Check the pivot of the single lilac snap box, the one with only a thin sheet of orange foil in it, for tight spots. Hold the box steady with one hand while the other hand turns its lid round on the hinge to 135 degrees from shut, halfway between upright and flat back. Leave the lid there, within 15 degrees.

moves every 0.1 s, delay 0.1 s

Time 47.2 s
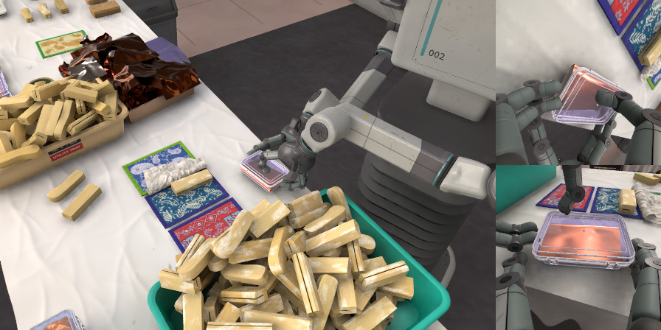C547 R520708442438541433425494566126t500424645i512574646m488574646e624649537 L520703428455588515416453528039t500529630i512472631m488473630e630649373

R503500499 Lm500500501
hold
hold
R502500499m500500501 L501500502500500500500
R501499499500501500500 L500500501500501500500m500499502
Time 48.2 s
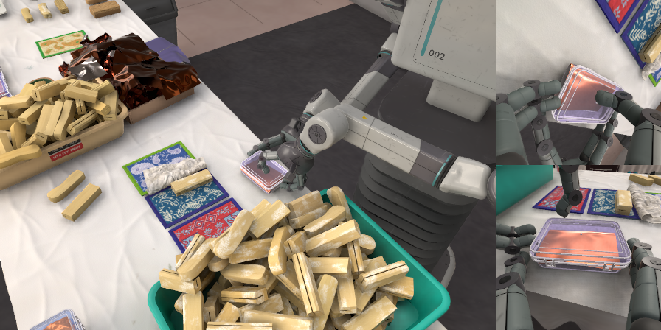C547 R519708442436541435427493568126t500425645i512570648m488573647e626649534 L519703428456588517418453532040t500529630i512472631m488471631e629648372

Ri500497501
Ri500499501m500501500 Lm500501500
Rt500503500i500502499m500497500
Rt500505500i500503498m500494500 Lm500501500
Rt500505500i500503499
Rt500505500i500502499m500495500
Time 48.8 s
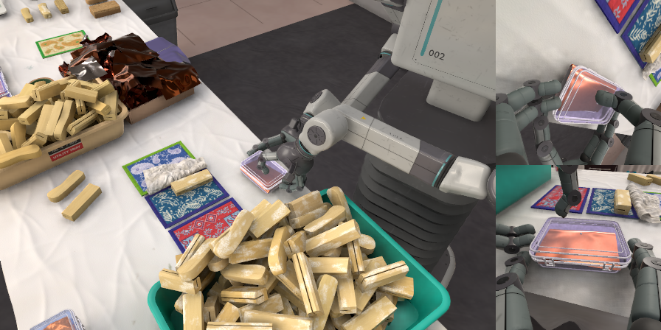C547 R519708442435541435427493569124t500430646i512574647m488568646e626649533 L519703427456588517418453533040t500529630i512472631m488472631e629648372

Rt500504500m500495500 Lm500500499
Rt500503500m500499500
Rt500503500
Rt500502501i500496501m500495501
Rt500512503i500488504m500486503
Rt500523504i500480506m500477504
R501499500t500527503i500480505m500475503
Rt500527503i500482504 L501498501
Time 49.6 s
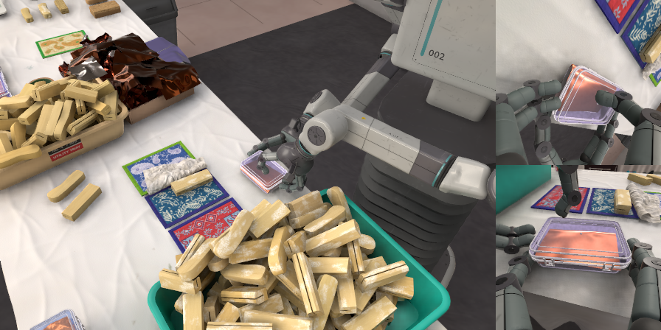C547 R519708442435541435427494569115t500435646i512569648m488565647e626649533 L519703427456588517418453532040t500529630i512472631m488472630e629648372

Rt500527502
Lm500501501
Rm500475503
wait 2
Lm500501500
R501500500
R501501500 L501499501
R502502500 L501499502m500501499
R502503499 L502498504
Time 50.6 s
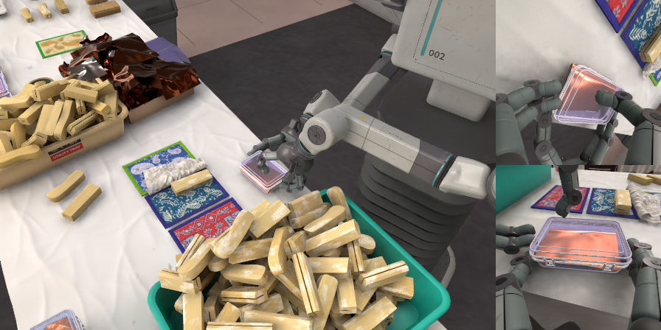C547 R519708442435540435427494569114t500436646i512569648m488566647e627649533 L519703428456588517418453533040t500529630i512472631m488472631e629648372

R501505499 L503498505
R502507500t500527502i500478504 L503498505
R502508500 L503498505
R501508500 L502498505
R501508499 Lm500504499
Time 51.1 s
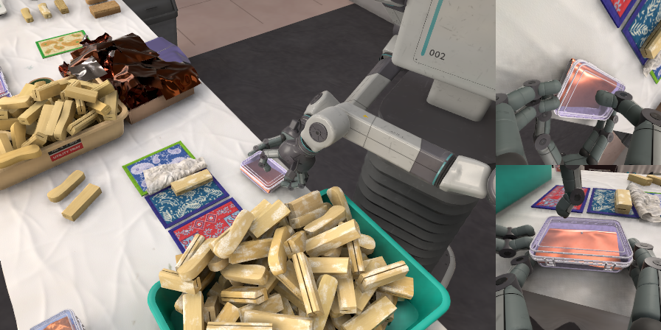C547 R519708442435540435427493568114t500437646i512569647m488566646e627650532 L520703430456588517418453533041t500529630i512472631m488470631e629649373

hold
Lm500505499
hold
Lm500506499
hold
R501510499 L499497503m500507499
R501511499 L499496503
R501512499 L498494504
R501514499 L497493504m500508497
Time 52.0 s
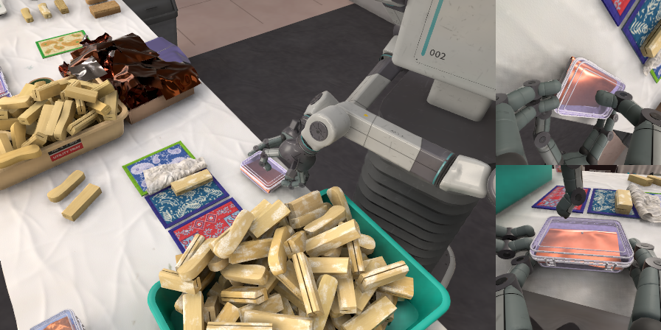C547 R519708442435539435427493568114t500437646i512570647m488567646e627650531 L521703430456588517418453533041t500529630i512472631m488469632e629648373

L496491504m500510497
L496489503m500511496
L495487501m500513495
L494485500500499501500m500515494
L493485499m500516493
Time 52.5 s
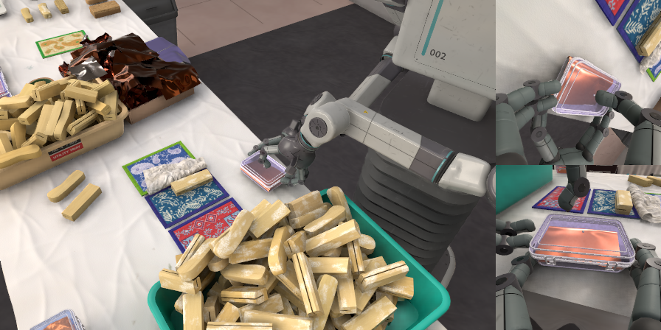C547 R519708442435539435427493568115t500437646i512572646m488567646e627650531 L520699430456588517418453533043t500529630i512472631m488466633e628647373

R502514500 L493485498500500502500m500516492
L494487499500500501500m500515494
Rt500515499i500476504m500474501 L494491499499500501500m500513495
L494493500
L495496501m500510497
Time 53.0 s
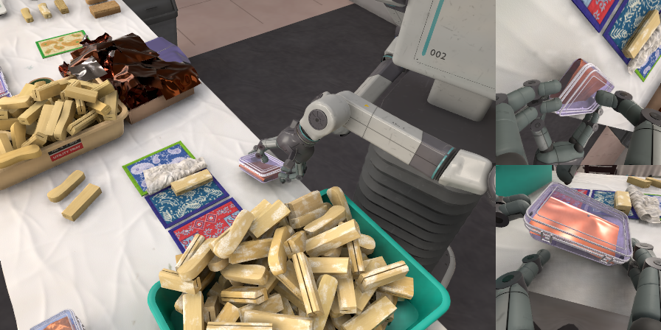C547 R519708442434538435428493569093t500455648i512568647m488563647e628650530 L518693428455588515419452534038t500529630i512472631m488476627e627645371

Rt500511498i500477502m500474501 Lm500506500
Rt500511498i500476502m500474501 Lm500505501
Lm500504502
Rt500509498i500475502m500473500 Lm500503503
Ri500477502m500474501 Lm500502504
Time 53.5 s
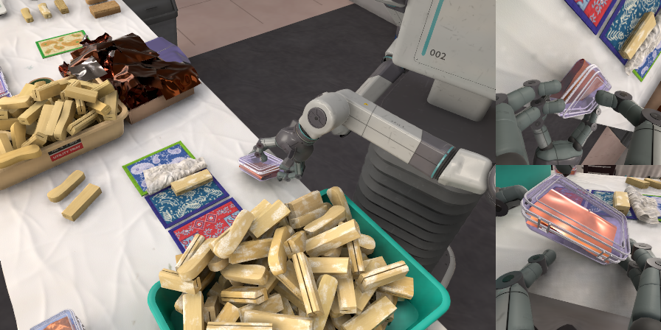C547 R519709442434538436428491569084t500461647i512565647m488561646e629650529 L517693428455588515419452534037t500529630i512472631m488477627e626644371

R505512497t500499501i500482502m500481502 Lm500501504
R506511496t500480502i500495501m500496502 Lm500501504
R506510496t500471500i500502500m500507501 Lm500501503
R506508496t500468499i500502500m500508500 L498500503
R505507497t500468496m500508500
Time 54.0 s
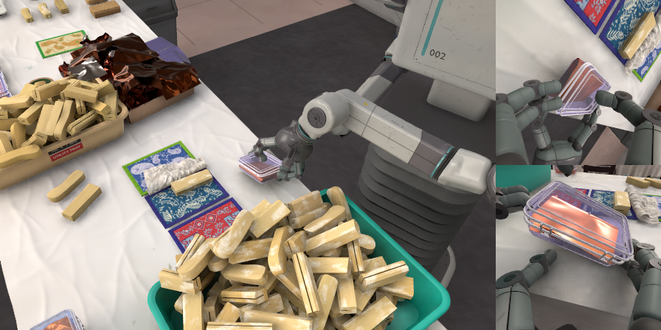C547 R519708442434538435428492569097t500454648i512572645m488563647e629650529 L517693428455588515419452534039t500529630i512472631m488473631e626644371

R503505498t500473494i500493503m500507499
R502503499t500477493i500491504 Lm500503500
R501501500t500483494i500488505m500505499
R501500500t500493497i500486505
R501498500t500500499i500485505m500504499 Lm500503499
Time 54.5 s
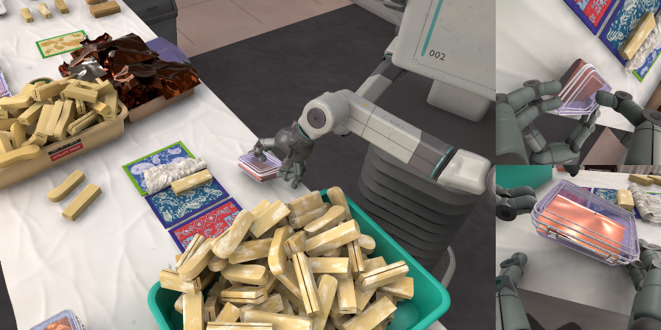C547 R520709441435540436428493569126t500418641i512575644m488569647e628649531 L517693428455588515419452534040t500529630i512472631m488472632e626644371

R502498499t500508504i500490504m500502500 L500500502
Rt500514506m500496501 L501501502m500503499
R503498498500499500500t500517506i500489503m500492502 L503503502
R503498498500498500500t500518505i500485504m500488503 L503504502
Rt500514504m500489503 L503504502
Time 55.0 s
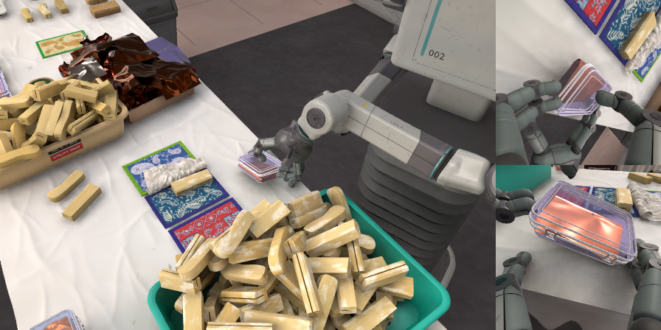C547 R520708442435541436428494569121t500433646i512573645m488568647e627649533 L517694428455588515419452534040t500529630i512472631m488472631e627645371

R503499498500498500500t500508502i500487504m500491502 L503504502
R503499498500498500500t500502501i500489504m500494502 L503505502e504506503
R503499498500497500500t500498499i500490503m500496501 L503506502m500503499
R503499498t500495499i500492503m500498501 L504506502
R503499498499498500500t500494498i500493502m500499500 L504506503
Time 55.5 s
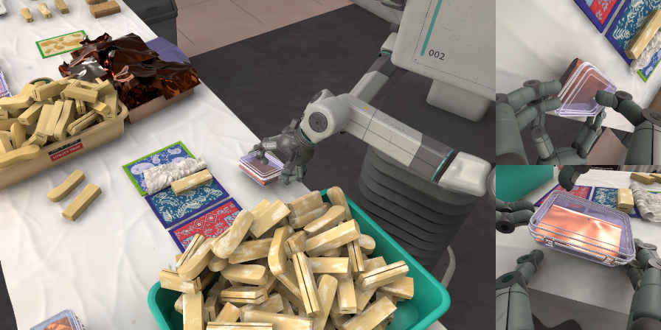C547 R520708442437541434426493566110t500442649i512572646m488565648e625648535 L518696428455588515419452534040t500529630i512472631m488471630e628647372

R502499499499498500500t500494499i500494502m500500499 L503506503m500504500
R502499499t500492498i500496501m500502499 L503505503
Ri500495501m500502499 L503505502
R502499499500499500500t500495498i500494501m500502499 L503505502
Rt500498499i500492502 L502505503m500504500
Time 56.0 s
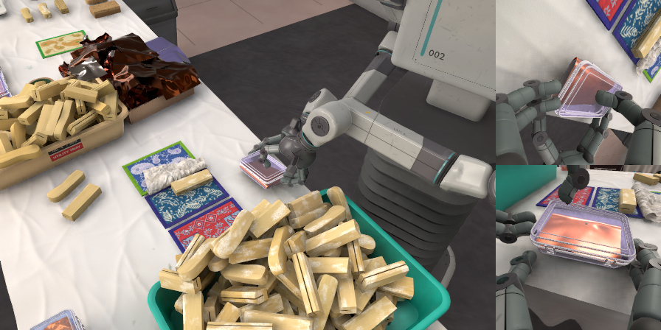C547 R520708442438541433425494565121t500432646i512573645m488568647e624648537 L520700429454588515419452534040t500529630i512472631m488472630e630648372

Ri500492502 L502504503
Ri500491503 L503504503
R502498498i500490503 L503503502
Ri500490503m500498501 L502502502
Ri500489503 L501501501
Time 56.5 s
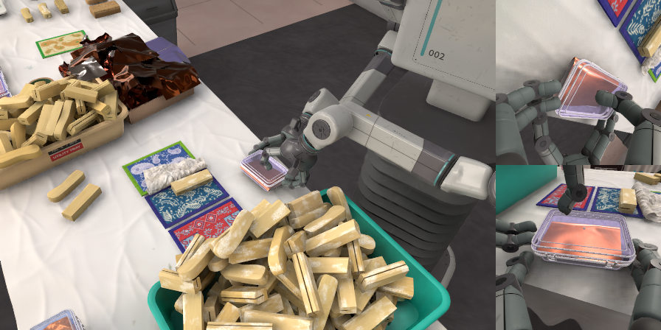C547 R520708442439541432424494565123t500431646i512571645m488570646e624648537 L521702430454588515419452534040t500529630i512472631m488471631e630649372

hold
Ri500488503m500497501 Lm500505500
Ri500488504 L500499501
Ri500487504m500497501
Rt500497500i500490504m500500501
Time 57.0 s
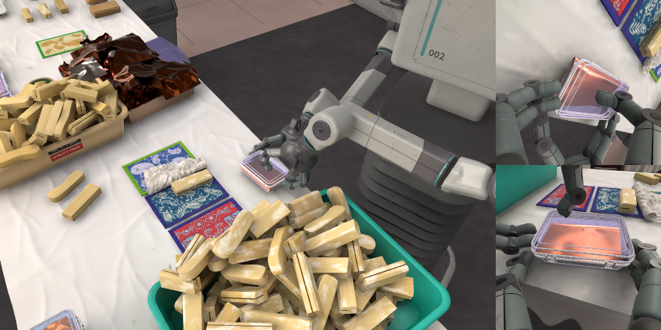C547 R520708442439541432424494565122t500431646i512571646m488569646e624648537 L521703430455588515419452534040t500529630i512472631m488472631e631649372

Rt500495500i500493504m500503501 L501499501
R502498498i500493504 L502499500500499501500
Ri500493504m500503501 L503499498
R501498499m500501500 L503499497m500504499
L503499496
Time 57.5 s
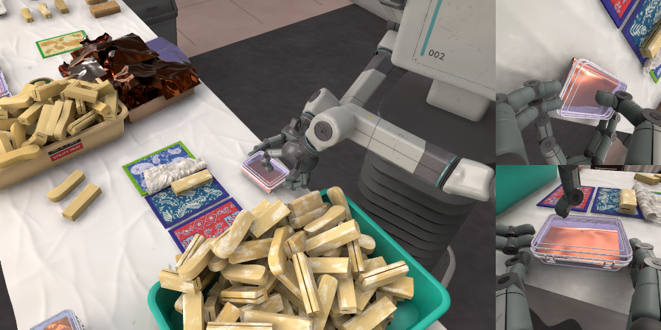C547 R520708442439541432424494565126t500426645i512570648m488573647e624648537 L522703429454587515419452534039t500529630i512472631m488473631e632650371

R501497499i500495502 L502499496m500503499
R501496499 L500499497500499500500m500502499
R501496500i500499501 L498499497
R500495500500502501500 L497499496m500501499
R500493499i500501500 L496499495m500500499
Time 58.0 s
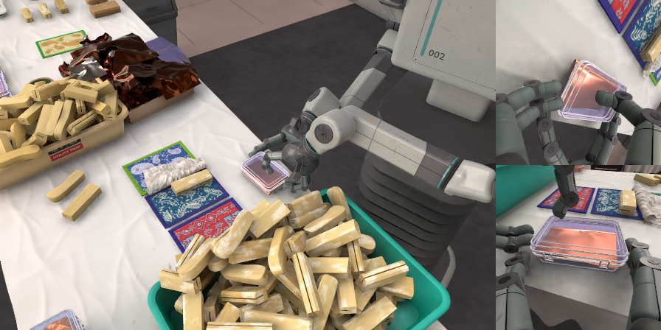C547 R520707442438541433425494565126t500426645i512568649m488573647e624648537 L521703427454588515419452533038t500529630i512472631m488475630e632649371

R500492499501503501500i500501499 L495499494m500499500
R500493500501503500500i500502499 L495499494
R500493500500503500500i500504498 L497500496m500498501
R500493499500502501500i500504498 L499500498
R500495500501502501500 L500499499
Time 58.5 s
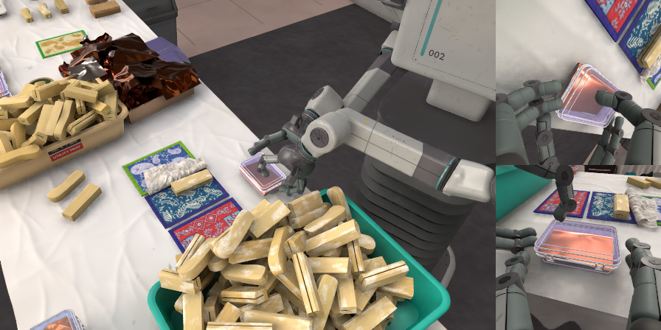C547 R519704442435541436428493569126t500426645i512572648m488573647e627648534 L519704424454587515419452533039t500529630i512472631m488473630e630648371

R500496500 Lm500499500
hold
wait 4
L502499500
hold
hold
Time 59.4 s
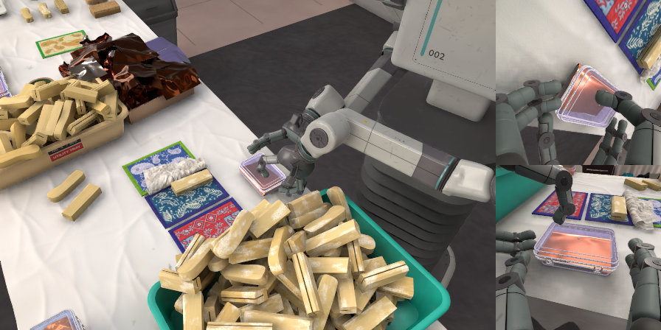C547 R519703442434541437429492570126t500426645i512573647m488573647e627648534 L519704424454587515419452533039t500529630i512472631m488472630e630648371

L502498500
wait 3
L502498499
L503497498
hold
L502494499
L501492500
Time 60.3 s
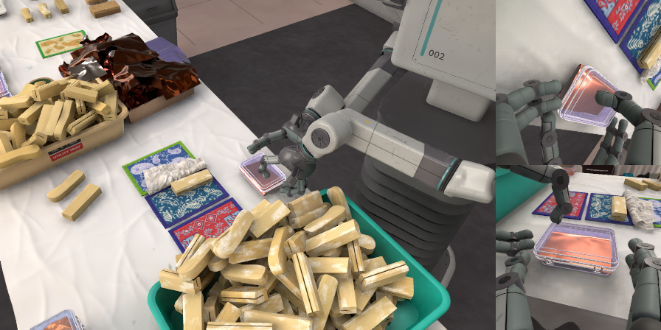C547 R519703442434541437429492570126t500426645i512573647m488573647e627648534 L519703424454588515419452533039t500529630i512472631m488472630e631648370

L501493500
hold
Re499500501
R501499499500501500500e501501498 L501494500
R501499498500503500500e504502493 L501489500
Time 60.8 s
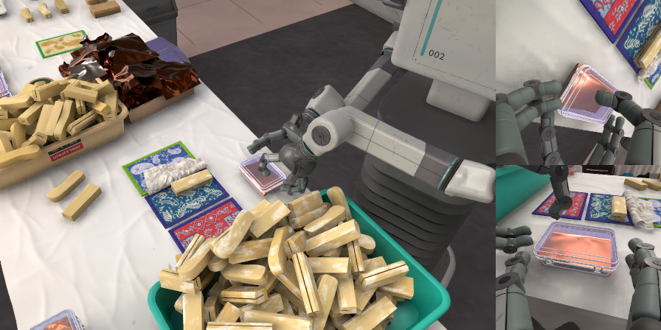C547 R519703442434541437429492570126t500426645i512573647m488573647e627648534 L519701424454588515419452533039t500529630i512472631m488472630e631648369

R501498497500504500500e508502488 L501488499
R501498497500504500500e509502486 L502491499
R501498497e505502491 L502494500
R501499499500501501500e499501499
Re497500503
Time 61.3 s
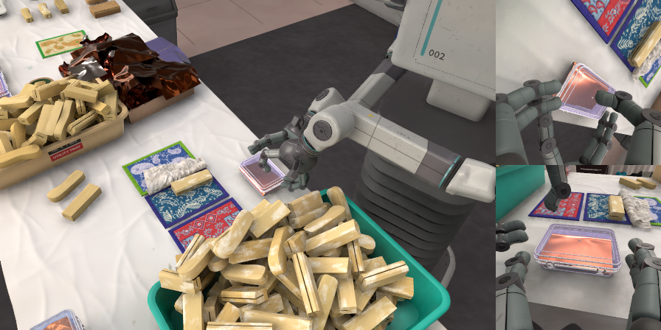C547 R519703440431541441433492574126t500426645i512573647m488573647e630649529 L520697423454587515419452533039t500529630i512472631m488472630e631646368

hold
hold
hold
R501498499500501500500t500506500i500495500m500495500e497501503
R501498498500503500500t500511500i500489500m500490500e493502506
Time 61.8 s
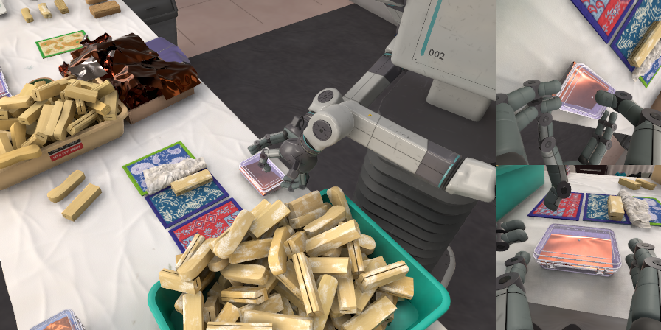C547 R519703441430541441433492574126t500426646i512573647m488573647e629649530 L520697423454587515419452533039t500529630i512472631m488472630e631646368

R501499497500504500500t500507501i500499500m500499500e495502503
R500499497500503500500t500510503i500493502m500493502
R501498498499502500500t500518504i500487503m500485504
Rt500527502i500478503m500477503
Rm500477503
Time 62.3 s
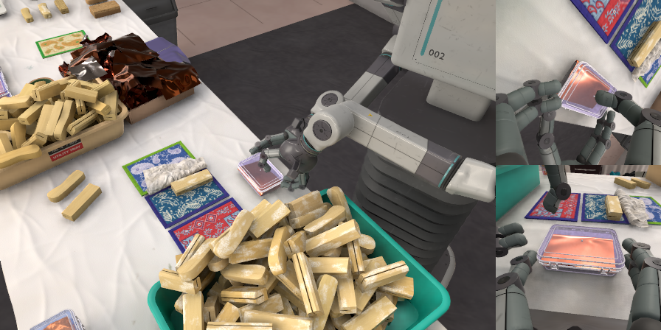C547 R519703440427541445437492577109t500437648i512559649m488568647e629649529 L519697423454588515419452533039t500529630i512472631m488472630e631646368

Ri500488500m500473503
Rt500520500i500493500m500468504
Rt500517500i500497499m500470504
R501499501t500513500i500502499m500475504 L501499501
R501499502500498500500t500508500i500508499m500480503 L501500501
